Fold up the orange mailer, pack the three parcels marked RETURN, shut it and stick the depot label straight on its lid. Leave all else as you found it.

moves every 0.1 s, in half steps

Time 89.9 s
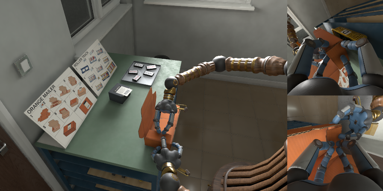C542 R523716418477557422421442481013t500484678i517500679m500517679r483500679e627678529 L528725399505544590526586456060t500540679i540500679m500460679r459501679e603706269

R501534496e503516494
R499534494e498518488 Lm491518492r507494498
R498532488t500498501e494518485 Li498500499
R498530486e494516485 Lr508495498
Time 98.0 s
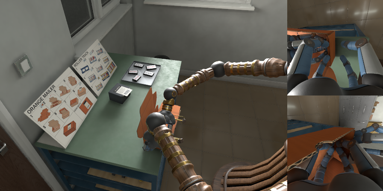C542 R519730411475558422421441482014t500483679i517500679m501516679r483500679e624685523 L517716397509596527545521413060t500540679i541499677m501460678r460499679e559650286

Li500501503m499500502
hold
hold
Lm498501502
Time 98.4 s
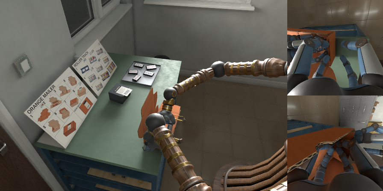C542 R519730411475558422421441482014t500483679i517500679m500516679r483500679e624685523 L517716397509596528545521413060t500540679i540499678m501460678r460499679e560650286

Rr489491504 Li499502503
Lm497501502
Rt500492503
Li500503503m497501502
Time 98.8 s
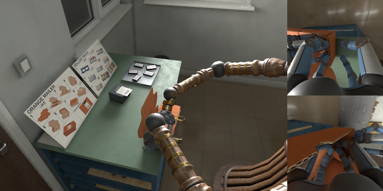C542 R519730411475558422421441482014t500483679i517500679m500516679r483500679e624685523 L517716397509596528545521413060t500540679i540499679m501460679r460499679e560650286

hold
hold
R501510494
R501508492t500493504 Li500503502
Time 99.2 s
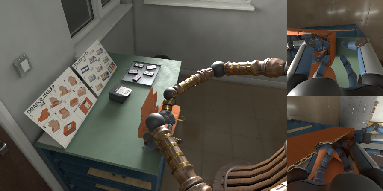C542 R519730411475558422421441482015t500482679i517500679m500516679r483499679e624685523 L517716397510596528545521413059t500540679i539500679m501461679r460499679e560650286

R502506490t500494503
R502506490r490493504
Lm497499502
Rt500496501r491494503
R501508492t500497501m501502500r492495503 Lm497499501
